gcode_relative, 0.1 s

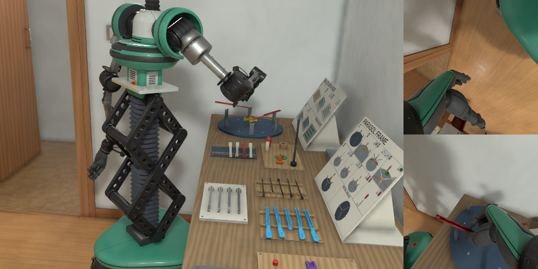R 433 -84 905, -32 24 -91, 62 79 -1, 0, tips 15 37 125, 16 58 125, 7 45 63, -10 42 56, -22 42 51. L -163 356 489, -84 -16 -51, -37 -53 76, 96, tips 15 12 123, 21 -106 124, 4 -106 125, -13 -107 122, -28 -104 102. Base. Camera -861 -1580 1426, 56 76 -33, 81 -58 4

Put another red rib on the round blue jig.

T1 G91 G1 X17.0 Y15.7 Z-5.5 A0.4 B0.5 C-6.1 S0.0
